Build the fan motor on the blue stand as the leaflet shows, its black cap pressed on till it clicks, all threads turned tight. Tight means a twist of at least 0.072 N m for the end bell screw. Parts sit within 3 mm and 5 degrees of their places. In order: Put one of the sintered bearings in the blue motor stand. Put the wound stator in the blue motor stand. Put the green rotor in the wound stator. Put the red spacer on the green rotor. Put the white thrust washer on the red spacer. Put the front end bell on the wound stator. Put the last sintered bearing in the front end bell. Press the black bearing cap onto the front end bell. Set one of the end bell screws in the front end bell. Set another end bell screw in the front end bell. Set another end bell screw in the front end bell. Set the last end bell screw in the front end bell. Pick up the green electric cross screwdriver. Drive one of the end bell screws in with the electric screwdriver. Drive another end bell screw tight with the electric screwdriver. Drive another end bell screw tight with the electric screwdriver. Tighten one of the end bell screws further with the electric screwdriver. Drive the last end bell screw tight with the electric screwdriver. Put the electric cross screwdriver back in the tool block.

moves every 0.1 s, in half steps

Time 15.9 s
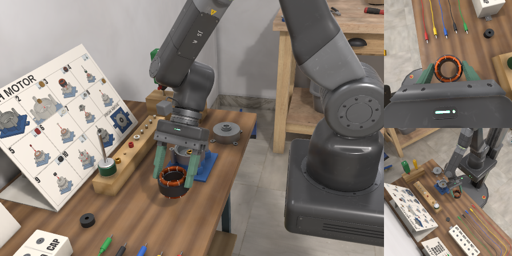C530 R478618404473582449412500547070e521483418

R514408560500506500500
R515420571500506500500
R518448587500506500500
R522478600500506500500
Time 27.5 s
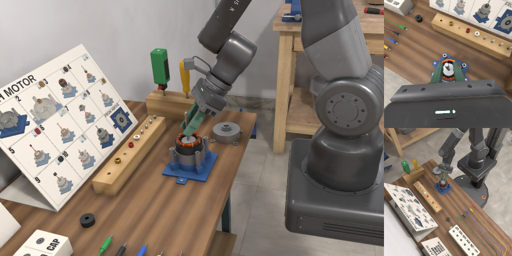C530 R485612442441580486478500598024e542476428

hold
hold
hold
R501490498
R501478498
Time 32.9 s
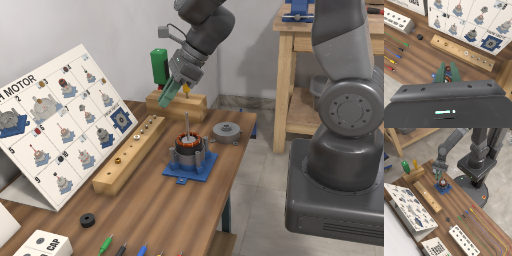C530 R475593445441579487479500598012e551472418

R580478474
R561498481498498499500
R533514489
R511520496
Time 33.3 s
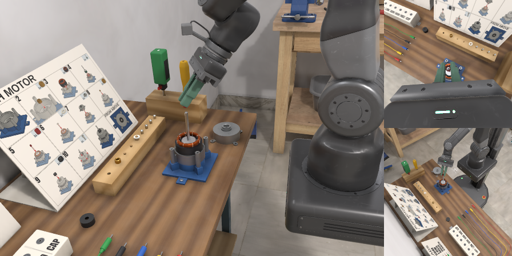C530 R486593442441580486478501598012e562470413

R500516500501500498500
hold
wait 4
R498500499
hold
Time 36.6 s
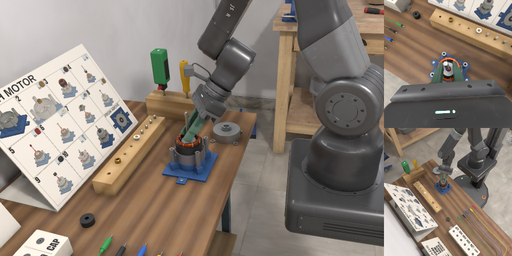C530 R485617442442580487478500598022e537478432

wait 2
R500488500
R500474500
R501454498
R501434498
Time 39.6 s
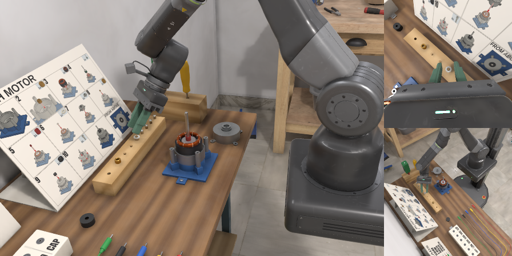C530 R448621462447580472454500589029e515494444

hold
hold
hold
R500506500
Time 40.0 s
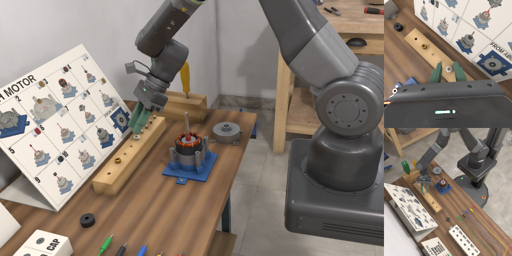C530 R448621462447580472454500589029e515493444

R501514498
R501522498
R501524498
R501520498
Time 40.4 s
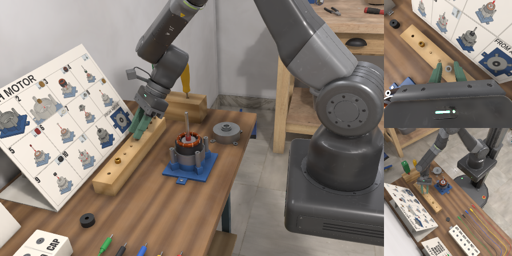C530 R448626462447580472454500589029e513496445

R501514498
R501508498
hold
hold
R503498500500500500471
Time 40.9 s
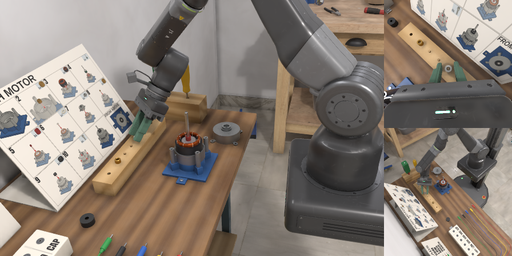C530 R448627462447580472454500589029e511497446

hold
hold
hold
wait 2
R501488498
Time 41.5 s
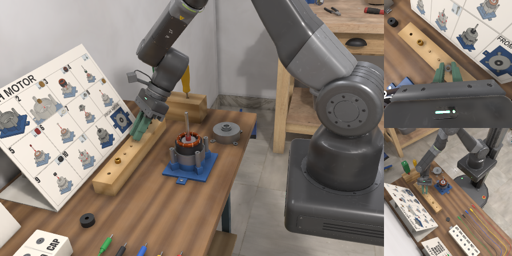C530 R448627462447580472454500589017e511497447

R501476498
R503458497
R507444495
R522430487500504500500
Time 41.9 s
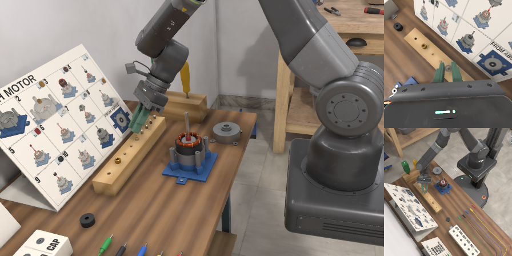C530 R448619462447580472454500589017e516492443

R541422477500510500500
R557420467500514500500
R570424462500516500500
R580440456500516500500
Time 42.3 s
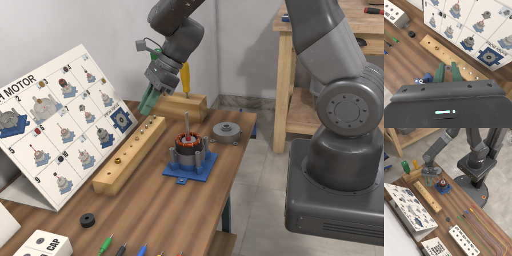C530 R459603456444580478463500593017e533480431

R586452452500514500500
R590460451498514499500
R589466452498514499500
R575482459500512500500
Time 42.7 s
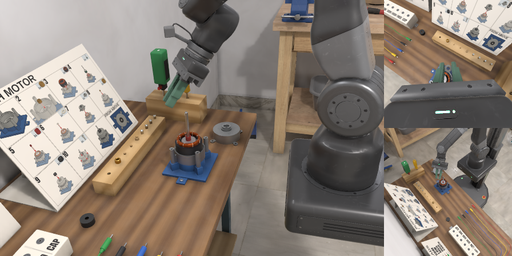C530 R478594446442580484473500596017e554472418

R556500469500510500500
R530514484
R510520495
R500516500
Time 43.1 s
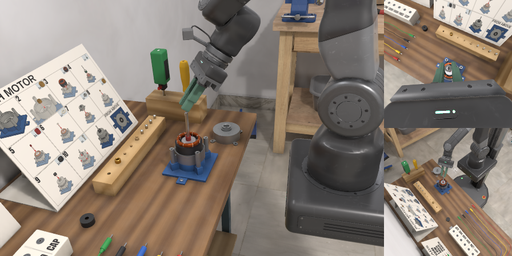C530 R486596441441580486478500597017e559471415

hold
hold
hold
R500504500
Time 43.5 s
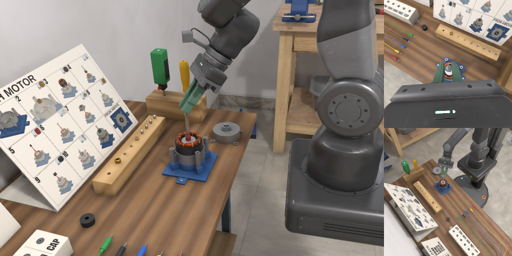C530 R486596442441580486477500597017e559471415

R499510502
R500512500
R500514500
R500522500
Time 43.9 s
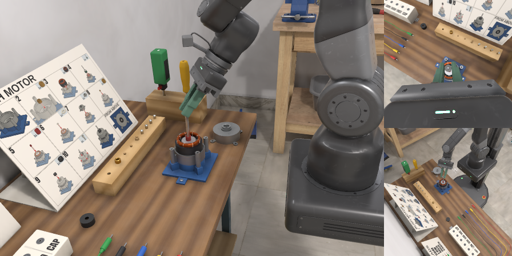C530 R486599442441580486478500597017e556471417

R500532500
R501546498
R501556498
R500552500
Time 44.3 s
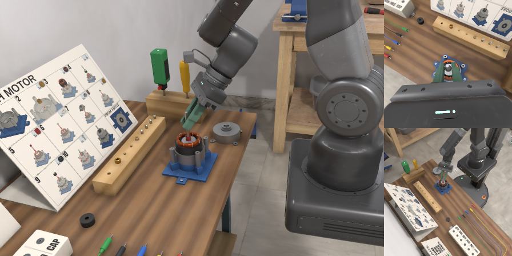C530 R486610442441580486478500597017e546474425

R500540500
R501526498
R501518498
R501510498
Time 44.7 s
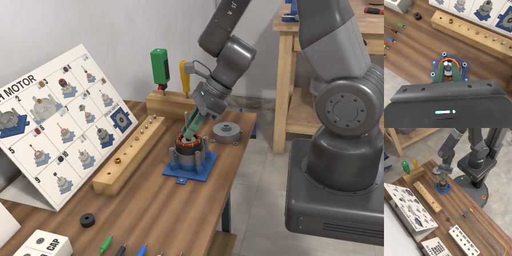C530 R485615442441580486478500597017e539478431

hold
hold
R501498498500500500510
R501498498500500500509
hold
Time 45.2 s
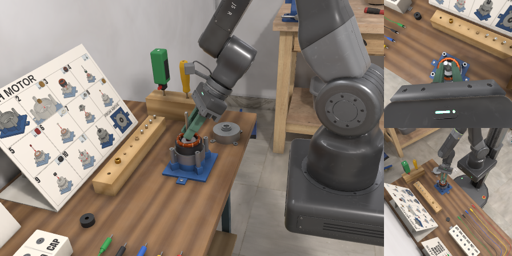C530 R486615442441580486478500597017e539478431

hold
hold
hold
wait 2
R500490500
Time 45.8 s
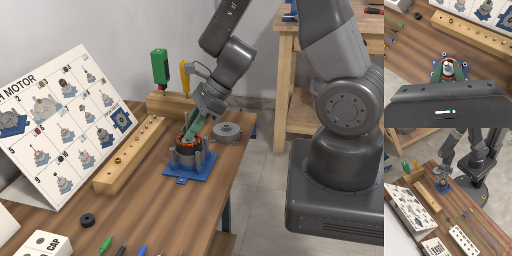C530 R486615442441580486477500597026e539478431

R500478500
R501456498
R501438498
R501424498
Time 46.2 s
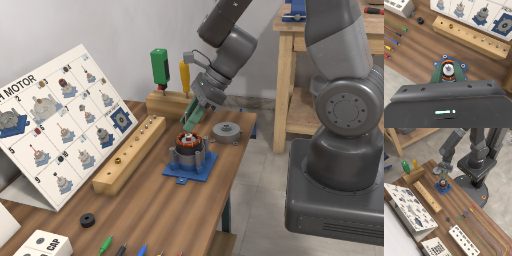C530 R485607442441580486477500597026e548474423

R506422502500500500523
R522450524
R540488548501500498540
R550526564500500497540
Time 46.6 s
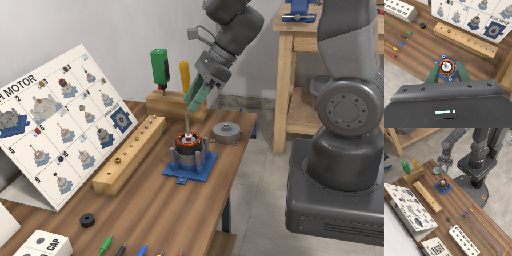C530 R490596447441580486477500597051e559471417

R556548570500498497538
R559558569501498498500
R560558568503498497513
R559560567
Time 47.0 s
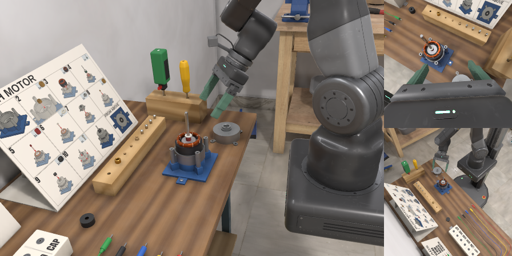C530 R503608461443581486476500597102e552475433

R554560563
R542558549500500497500
R529554533
R517542517
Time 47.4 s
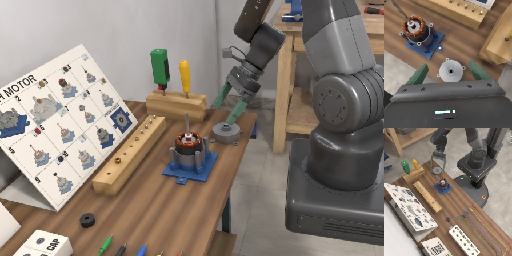C530 R512620473444581485475501597102e549482453

R509528505
R503512500
hold
hold
hold
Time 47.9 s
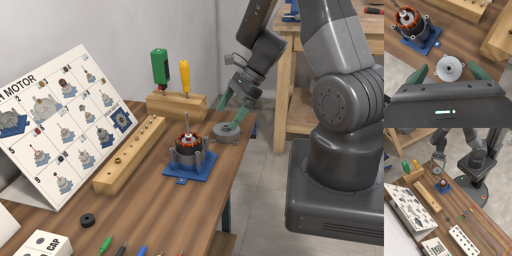C530 R513624474444582485476501597102e548485457

hold
R498500496
hold
hold
hold
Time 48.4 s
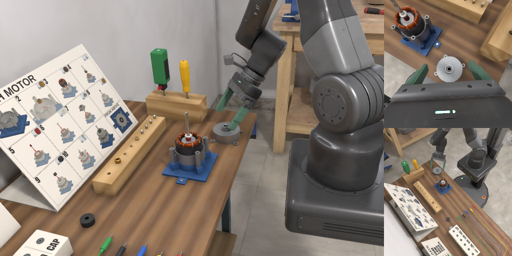C530 R513624473444582485476501597102e548485457

R498504499
R498512499
R498526499
R500536500
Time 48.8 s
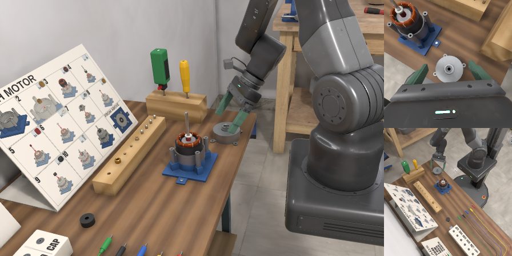C530 R512628473444582485476501597102e547487460

R500538500
R498534499
R498526499
R501516498
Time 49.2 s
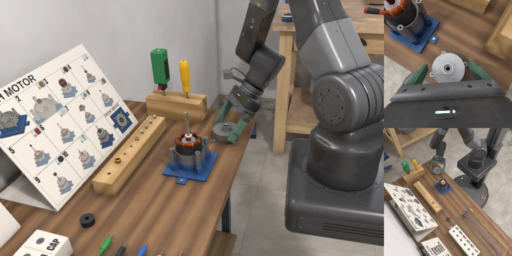C530 R512635474444582485476501597102e544493468

R501506498
hold
hold
R501500498501500498460
R501500498501500498460
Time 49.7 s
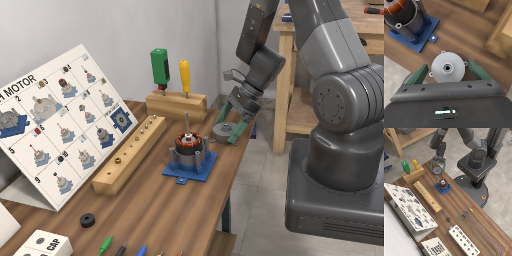C530 R512635474445582486476500597102e544494469

R500500497500500500460
R500498497
hold
R500498497502500501460
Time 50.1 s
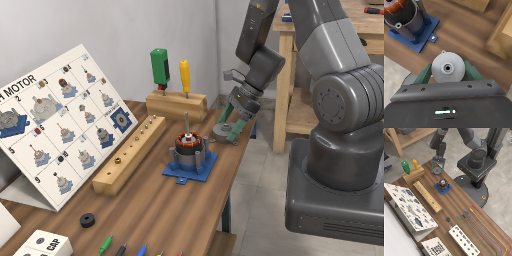C530 R512635474445582486476500597079e544494469

R500500497502500501490
R501500498500498500490
R501500498500498500490
hold
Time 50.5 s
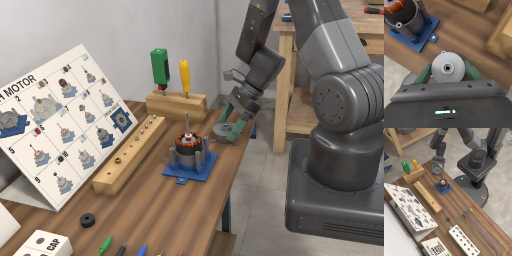C530 R512635474444582485475500597079e544494469

hold
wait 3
R500490497
R500478497
R498462496
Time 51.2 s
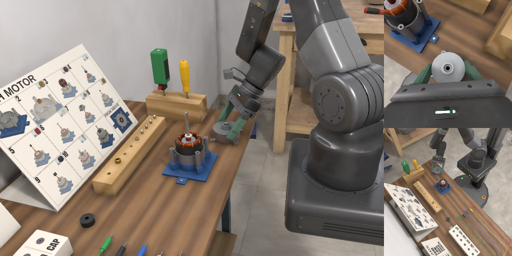C530 R512633474444582485475500597079e544492467

R497446492
R487428481500502500500
R479418469
R473412461
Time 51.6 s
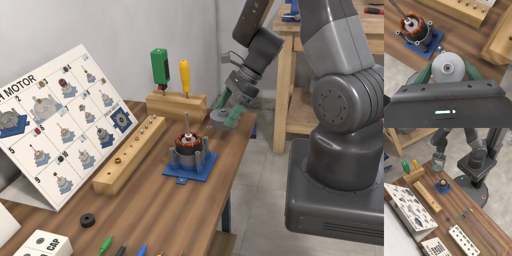C530 R510619470444582486476500597079e548481450

R470410458
R471410457500502500500
R471414457
R476426463
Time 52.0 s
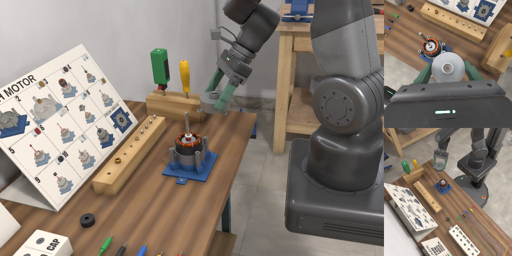C530 R503601461445582487477500597079e558472425

R479440472
R486460480499502502500
R490476487
R495490493
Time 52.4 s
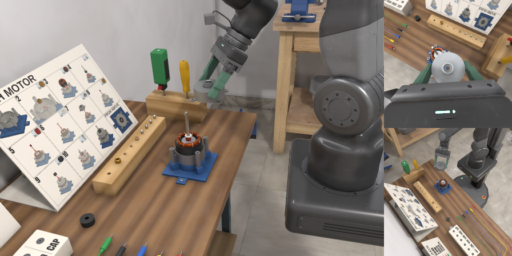C530 R500591457444582487478500597079e565470415

hold
hold
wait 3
R500500500
hold
